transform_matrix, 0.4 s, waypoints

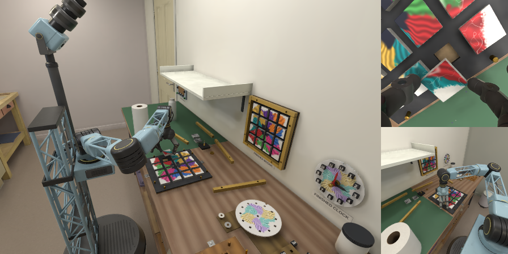R 516 -61 1033, 3 1 -100, -76 65 -2, 71, tips 0 -49 176, 30 100 174, 0 46 178, -30 98 175. Base. Camera 213 -1168 1734, 36 84 -42, 92 -39 1
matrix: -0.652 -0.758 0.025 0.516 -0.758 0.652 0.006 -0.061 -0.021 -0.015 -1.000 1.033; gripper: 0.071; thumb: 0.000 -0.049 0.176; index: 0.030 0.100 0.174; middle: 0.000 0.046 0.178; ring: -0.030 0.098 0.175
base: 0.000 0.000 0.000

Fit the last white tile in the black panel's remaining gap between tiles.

matrix: -0.697 -0.717 0.018 0.494 -0.717 0.697 0.004 -0.082 -0.015 -0.011 -1.000 1.019; gripper: 0.057; thumb: 0.000 -0.044 0.176; index: 0.030 0.100 0.175; middle: 0.000 0.038 0.177; ring: -0.030 0.097 0.175
